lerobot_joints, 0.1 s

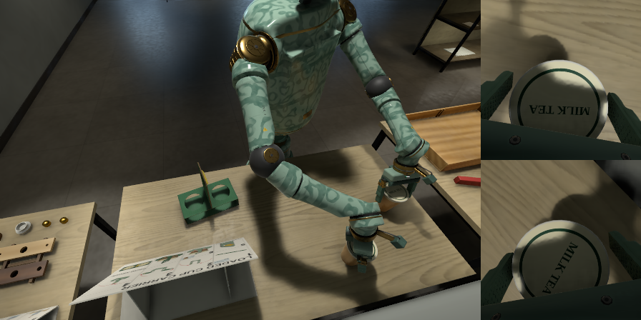R joints 63 36 -79 65 87 -63 19, 591 -262 89, 30 15 -94, 46 -89 0, 110. L joints 55 3 -62 56 63 -79 35, 572 8 88, 28 -18 -94, -54 -84 0, 110. Torso joints 445. Base. Camera 506 -702 826, -48 43 -77, 68 74 -1
{"right_j1.pos": 63.2, "right_j2.pos": 36.0, "right_j3.pos": -79.1, "right_j4.pos": 64.6, "right_j5.pos": 86.9, "right_j6.pos": -62.9, "right_j7.pos": 19.5, "right_grip.pos": 100, "left_j1.pos": 54.8, "left_j2.pos": 2.9, "left_j3.pos": -61.8, "left_j4.pos": 55.7, "left_j5.pos": 63.3, "left_j6.pos": -79.3, "left_j7.pos": 35.2, "left_grip.pos": 100, "t1.pos": 444.8, "forward.pos": 0.0, "left.pos": 0.0, "turn_left.pos": 0.0}

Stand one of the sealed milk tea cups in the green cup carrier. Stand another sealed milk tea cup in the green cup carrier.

{"right_j1.pos": 63.2, "right_j2.pos": 35.9, "right_j3.pos": -79.2, "right_j4.pos": 64.6, "right_j5.pos": 86.7, "right_j6.pos": -62.9, "right_j7.pos": 19.4, "right_grip.pos": 100, "left_j1.pos": 54.8, "left_j2.pos": 2.9, "left_j3.pos": -61.8, "left_j4.pos": 55.7, "left_j5.pos": 63.3, "left_j6.pos": -79.3, "left_j7.pos": 35.2, "left_grip.pos": 100, "t1.pos": 444.8, "forward.pos": 0.0, "left.pos": 0.0, "turn_left.pos": 0.0}
